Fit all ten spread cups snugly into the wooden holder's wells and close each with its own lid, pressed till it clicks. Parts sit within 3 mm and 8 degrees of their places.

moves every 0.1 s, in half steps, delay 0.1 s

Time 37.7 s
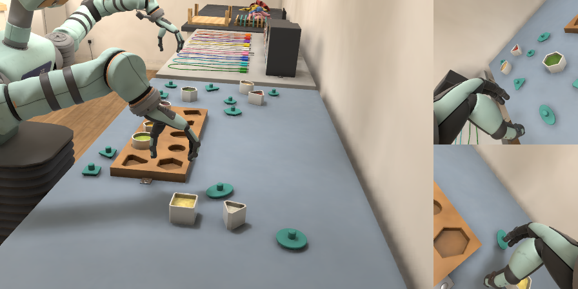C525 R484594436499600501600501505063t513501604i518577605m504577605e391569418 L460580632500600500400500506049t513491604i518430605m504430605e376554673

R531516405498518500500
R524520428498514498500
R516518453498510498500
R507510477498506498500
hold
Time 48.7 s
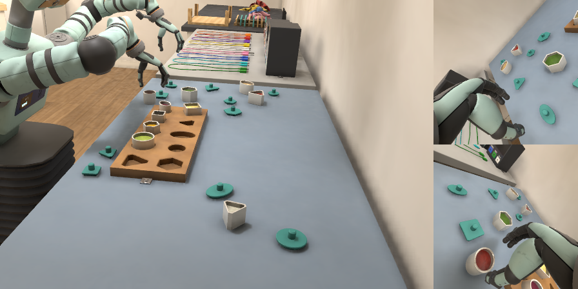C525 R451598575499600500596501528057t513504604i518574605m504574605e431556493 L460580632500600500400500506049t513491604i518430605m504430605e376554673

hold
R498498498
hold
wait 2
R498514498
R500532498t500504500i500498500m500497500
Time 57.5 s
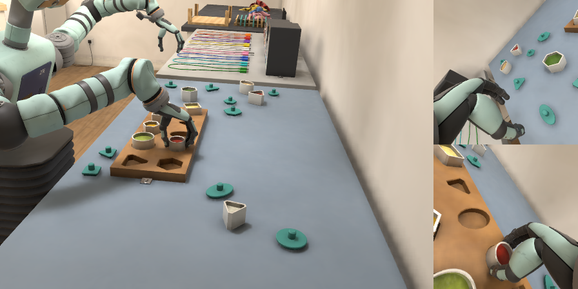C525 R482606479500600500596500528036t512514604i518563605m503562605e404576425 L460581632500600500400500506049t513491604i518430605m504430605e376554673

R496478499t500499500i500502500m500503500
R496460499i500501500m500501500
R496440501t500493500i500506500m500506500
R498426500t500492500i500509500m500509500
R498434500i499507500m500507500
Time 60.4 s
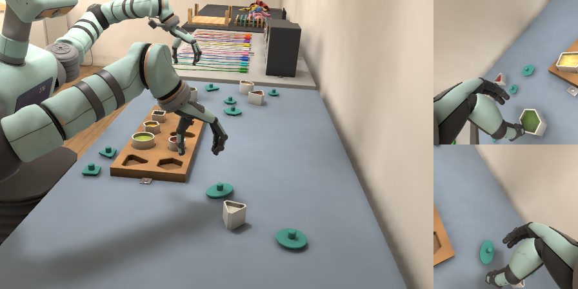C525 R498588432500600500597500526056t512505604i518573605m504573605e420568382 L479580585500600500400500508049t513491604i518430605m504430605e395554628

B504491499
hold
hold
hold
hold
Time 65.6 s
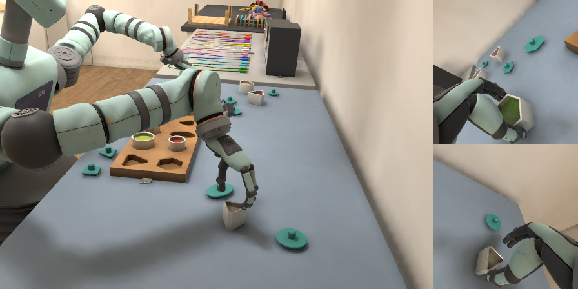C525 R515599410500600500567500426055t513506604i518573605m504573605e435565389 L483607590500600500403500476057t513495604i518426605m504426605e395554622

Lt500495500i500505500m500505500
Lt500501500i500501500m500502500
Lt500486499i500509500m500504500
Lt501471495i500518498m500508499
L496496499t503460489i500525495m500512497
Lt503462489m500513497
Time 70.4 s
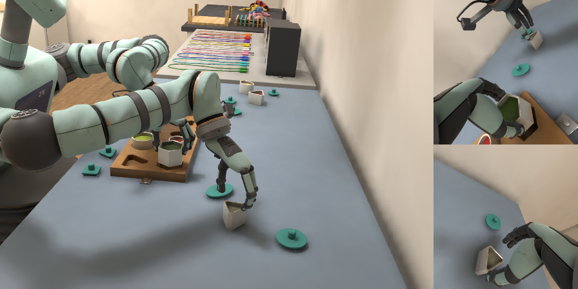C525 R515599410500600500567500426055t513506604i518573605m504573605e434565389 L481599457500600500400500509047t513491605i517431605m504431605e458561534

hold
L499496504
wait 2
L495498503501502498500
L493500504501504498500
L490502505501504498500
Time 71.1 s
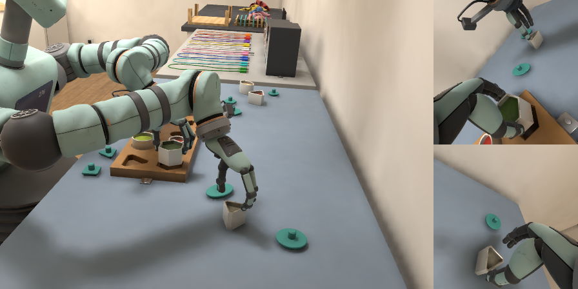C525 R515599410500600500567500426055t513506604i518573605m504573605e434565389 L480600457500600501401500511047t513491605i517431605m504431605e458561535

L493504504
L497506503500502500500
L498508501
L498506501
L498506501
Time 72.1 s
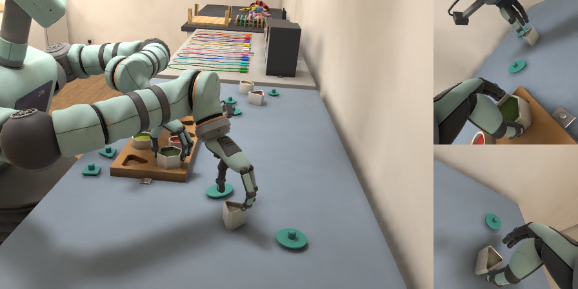C525 R515599410500600500567500426055t513506604i518573605m504573605e434565389 L480604457501600501401501512047t513490605i517431605m504430605e459564535

L497514503
L497516503
L497516503
L497518503
L498522501
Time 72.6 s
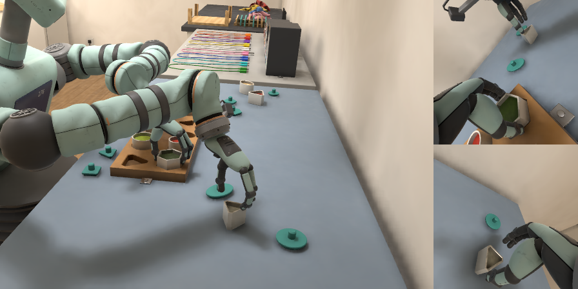C525 R514599410500600500567500426055t513506604i518573605m504573605e434565389 L480606457501600500401501512047t513490605i517431605m504430605e459565535

L498524501
hold
hold
hold
hold
R499512502 L497508503t502474494i500518497m500509498
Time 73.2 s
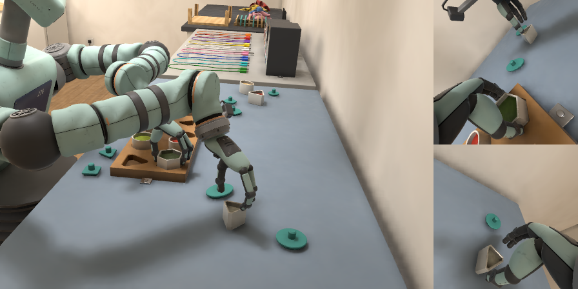C525 R514599410500600500567500426055t513506604i518573605m504573605e435565389 L480607457502600500401502512047t512490605i517431605m504430605e459566535

R497528503t500503500i500498500m500497500 L497496503t500494500i500504500m500502500
R497530503t500506500i500496500m500495500 L497496503t500501500i500499500m500499500
R497522503i500496500 L497496503t500501500i500498500
R495510503t500505500i500496500m500495500 Lt500501500i500498500m500498500
Rt500504500i500495500m500495500 Lt500501500i500498500m500497500
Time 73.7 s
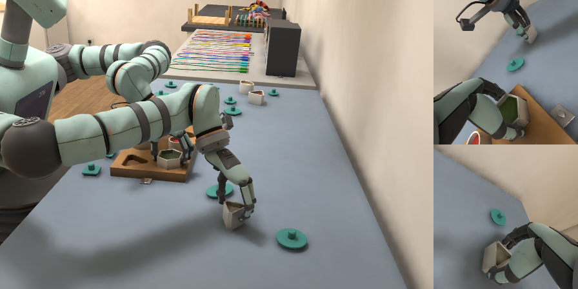C525 R515606410500600500567500426047t513510604i518570605m504569605e434568388 L480606457501600501401501512052t513494605i517429605m504429605e459565535

Rt500504500i500495500m500495500 Lt500507499i500493500m500493500
Rt500504500i500495500m500495500 Lt500508499i500491500m500491500
Rt500504500i500495500m500496500 Lt500505500i500494500m500494500
Rt500499500i500495500m500501500 Li501499500m500499500
Rt500504500m500499500
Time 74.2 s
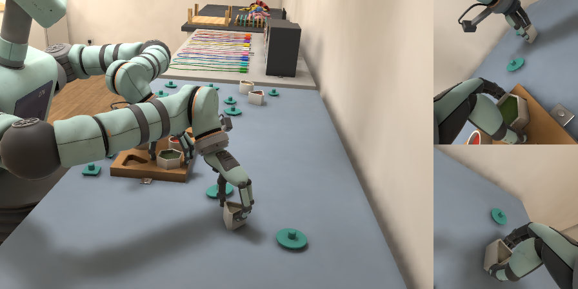C525 R514607410500600500567500426037t513514605i518563606m504563605e434568388 L480606458501600501401501512067t512500604i517420605m504420605e459565535

Rt501516497i500491498m500495499 Lt500499500
Rt502527493i500485496m500491498 Li500501500
Rt502529491i499483495m500491497
Rt502529491i499481494m500489497
hold
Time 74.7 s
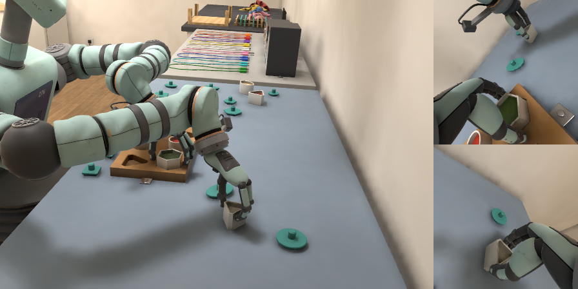C525 R514607410500600500567500426033t513516604i518562605m504562605e434568388 L480606458501600501401501512065t512500604i518422605m504421605e459565535

hold
Rt503529491
R499496504 L498498501
hold
R497494503
hold
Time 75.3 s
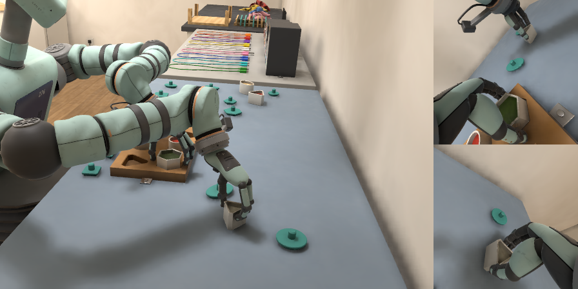C525 R515607410500600500567500426033t513516605i517561605m504562605e434568388 L480606457501600501401501512065t512500604i518422605m504421605e459565535

hold
hold
L498482501
L498464506t500501500i500499500m500499500
L503448518
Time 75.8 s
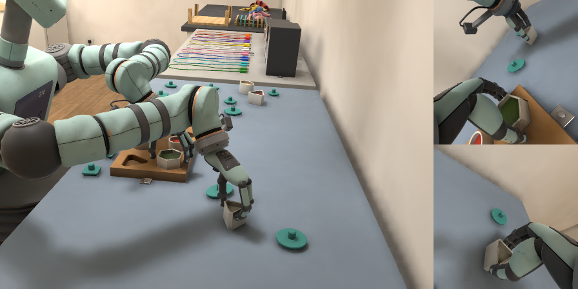C525 R515607410500600500567500426033t513516605i517561605m504562605e434568388 L480604457501600501401501512065t512500604i518422605m504421605e459564535

L513442535
L524458561498498499500
R499494504 L536478585e511512576
R498482508 L541490595499498502500e509522584
R496464515500498500500 L543496596e503524582
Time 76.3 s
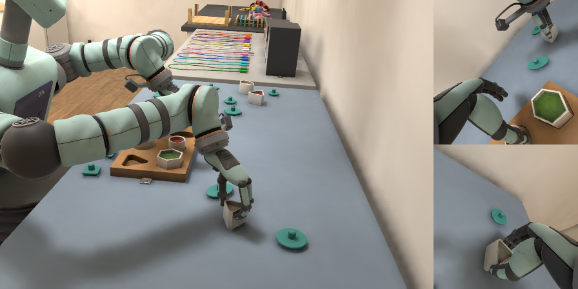C525 R514606410500600500567500426033t513516605i517561605m504562605e434568388 L486594472501600500401501511067t512501604i518421605m504421605e460560548

R486444540500492500500 L539496595500498500500e498524580
R478434569500486500500 L539498595e494526577
R474440590500482500500 L541498597502498501500e489524574
R471458602500480500500 L543498598502496501500e486524569
R470476606500480500500 L541496595
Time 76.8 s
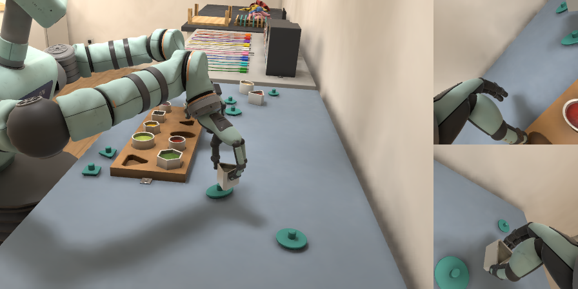C525 R510592427500600500575500434033t513516605i517561605m504562605e436561392 L499594499500600500400500510067t512501604i518421605m504421605e458565571

R470490604500480500500 L542498593500498500500
R472494604500480500500 L542496593
R470498604500482500500 L541496595500498500500
R470498604502482501500 L540496593
R471496602502480501500 L540498593501498498500
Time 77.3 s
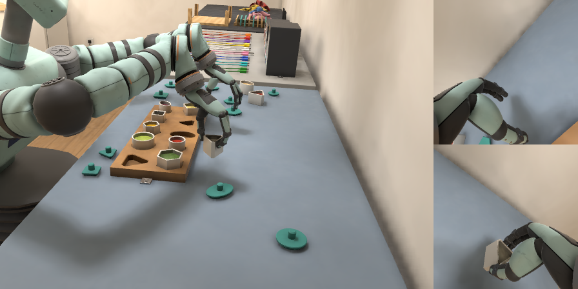C525 R503591456500600499586499449033t513516605i517561605m504562605e441557404 L511594525500600499400500508067t512501604i518421605m504421605e452570588

R471496602502480501500 L542498593
R471496602500480500500 L542496593500498500500
R469496601500480500500 L540496593500496500500
R469496601502480501500e517508570 L541498591
R471496602502480501500e515514571 L541496591
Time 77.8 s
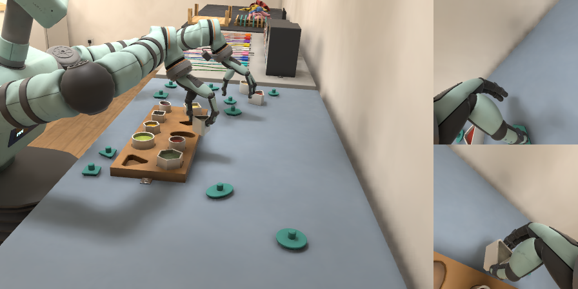C525 R495591485500600499594500466033t513516605i517561605m504562605e446554420 L523594551500600499400500506067t512501604i518421605m504421605e445573598

R471498602502480501500 L541496591502498499500
R469500599501480498500 L541496591
R470504597501482498500 L541498591501498498500
R474518590502482501500 L539506590500496500500
R476532576502482501500 L538516584
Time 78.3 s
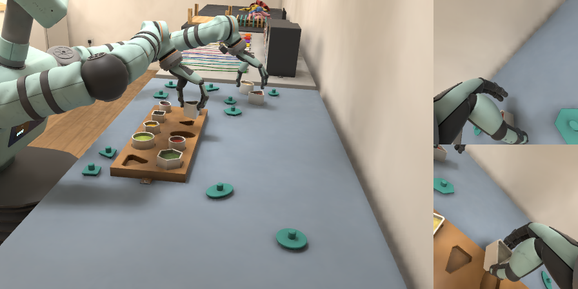C525 R488592513500600499599500484033t513516605i517561605m504562605e448555442 L535595577500600499400500505067t512501604i518421605m504421605e444574600

R485534546502488499500 L530520563
R493526517 L518518538
R496512501 L506506516
hold
R497496497
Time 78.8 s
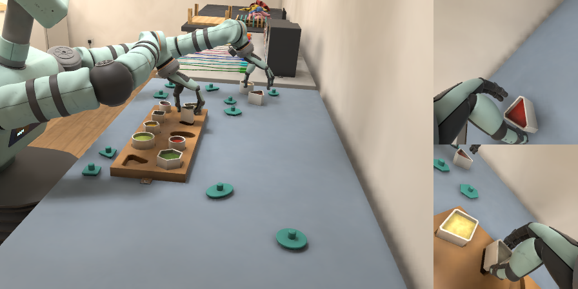C525 R485599522500600500600500491033t513516605i517561605m504562605e448560450 L541599590499600499400499504067t512501604i518421605m504421605e447576596

hold
L497498497
hold
L497496495
R498496493 L496494493
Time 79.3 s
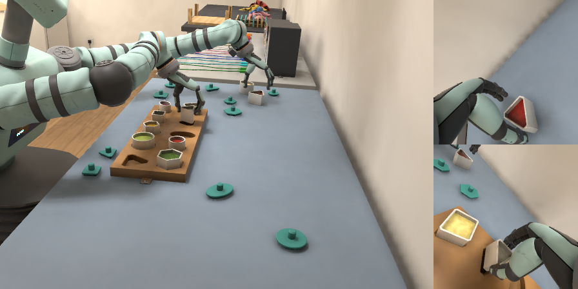C525 R485599522500600500600500490033t513516605i517561605m504562605e448560450 L541599590500600499400500504067t512501604i518421605m504421605e447576596

hold
hold
hold
R496496499
R494498498500498500500 L497496497
R492500500499496502500
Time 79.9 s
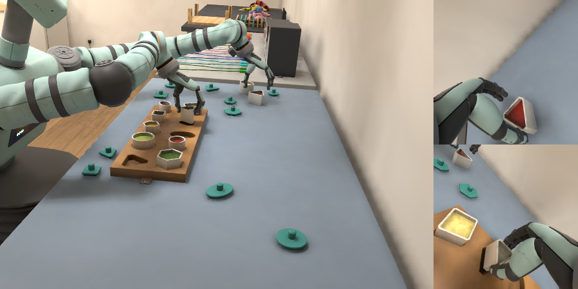C525 R485599522500600500600500491033t513516605i517561605m504562605e449560449 L541599590500600499400500504067t512501604i518421605m504421605e447576596

R494502498
R496506499
R497508497
R497506497
R497506497
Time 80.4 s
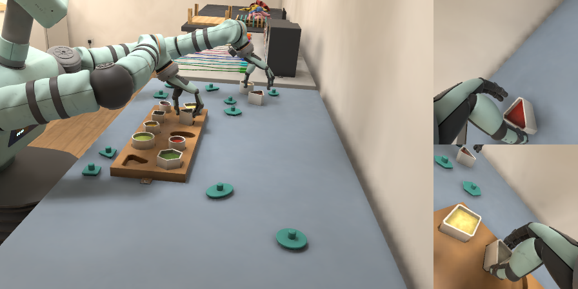C525 R485602522499600500600501492033t513516605i517561605m504562605e449562449 L541599589500600499400500504067t512501604i518421605m504421605e447576596

R496508499
R498512499
R498514499
R496514499
R496516499
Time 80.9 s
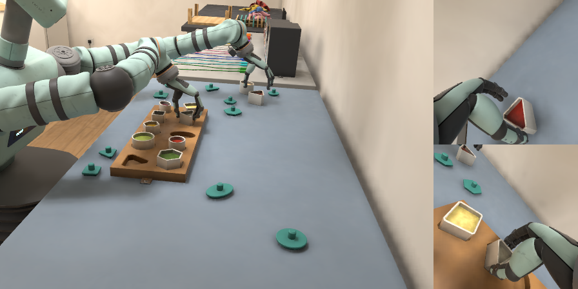C525 R485604521500600500600500492033t513516604i517561605m504562605e449563449 L541599589500600499400500504067t512501604i518421605m504421605e447576596

R498516499e504524501
R496516499
R496516499
R496518499
R496518499
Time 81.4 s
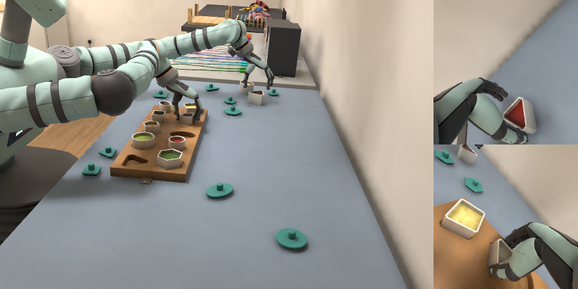C525 R485605522500600500600500492033t513516604i517561605m504562605e450565449 L541599589500600499400500504067t512501604i518421605m504421605e447576596

hold
hold
Rt502527492i500482496m500490498
R496506499t501514497i500491498m500495499
R496496499t500499500i499500500m500500501
R496494499i500501500m500501500
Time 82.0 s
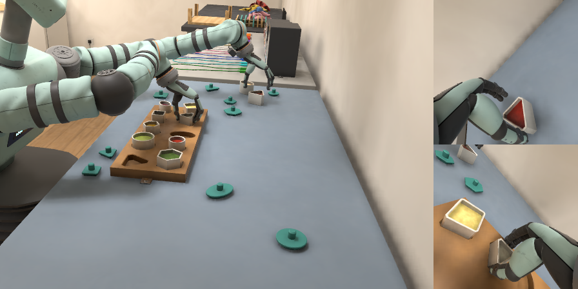C525 R485606522500600500600500492034t513515604i518562605m504562605e450565449 L541599589499600499400499504067t512501604i518421605m504421605e448576596

R496494499t500499500i500502500m500502500
R497482497t500499500i500502500m500502499
R497466497t500498500i500503500m500503500
R496452499t500492500i500507500m500507500
R496448499t500494500i500506500m500505500
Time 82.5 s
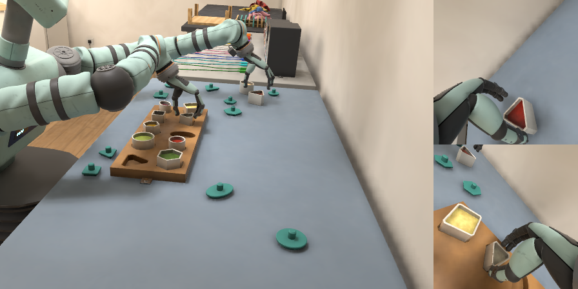C525 R485599522499600500600501492043t513511605i517567605m504567605e449561449 L541599589500600499400500504067t512501604i518421605m504421605e447576596

R499466498t500497500m500504500
R499488498
hold
hold
L496514499501496498500
L496530501501492498500t500496500i500503500m500503500
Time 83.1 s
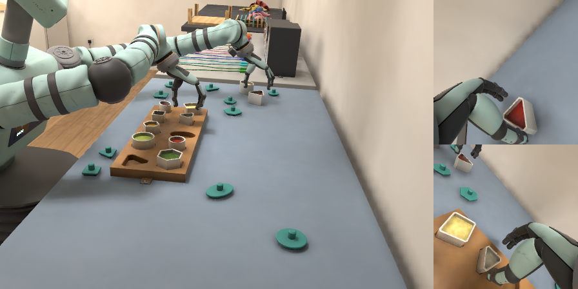C525 R485595522499600500600501492050t513508605i517570605m504571605e448558449 L541600589500600499400500503067t512501604i518421605m504421605e447576597

L496534501t500494500i500505500m500505500
L496528501t500494500m500505500
R497496497 L496512499t500494500i500505500m500505500
Lt500494500i500505500m500505500
L497496497t500495500i500505500m500505500
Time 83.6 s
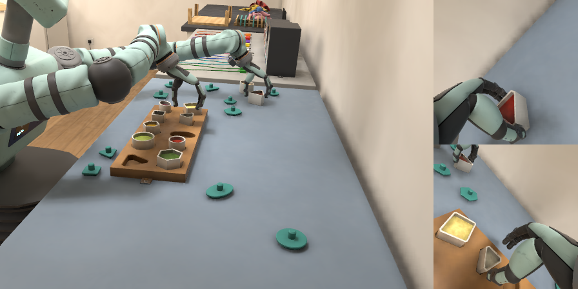C525 R485595522499600500600501492050t513508605i517570605m504571605e448558449 L541607590500600500400500500056t512494604i518426605m504426605e446579598

Lt500495500i500505500m500505500
Lt500499500i500501500m499500500
Lt501485499i500508500m500504500
Lt502471494i499517497m500508498
Lt503461489i499525495m500513497
Lt503463489
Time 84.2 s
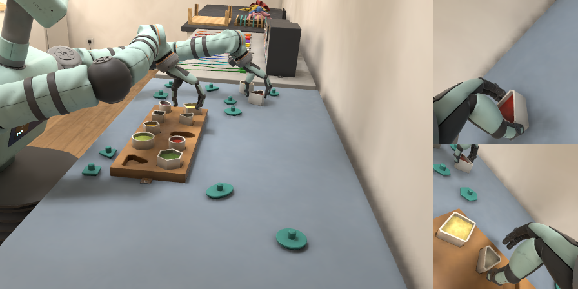C525 R485595522499600500600501492050t513508605i517570605m504571605e448558449 L541607590500600500400500500046t513489604i518431605m504430605e446580598

Lt504462488i500527494m500515497
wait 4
L496496499
hold
hold
R497482497t500501500 L496480499
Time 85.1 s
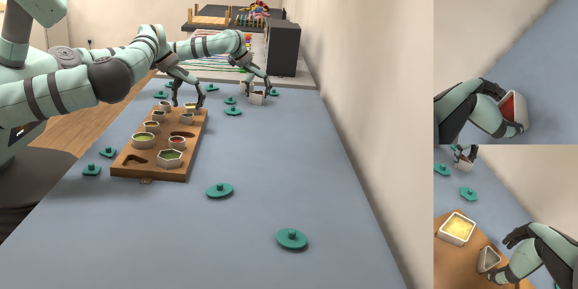C525 R485595522499600500600501492050t513508605i517570605m504571605e448558449 L541607590500600500400500500046t513489605i518431605m503430605e446579598

R497464495 L494462498500500500500
R493444479 L493442494
R491434460 L489428487500504500500
R487444428 L474426461500510500500
R483462401 L459436438500516500500
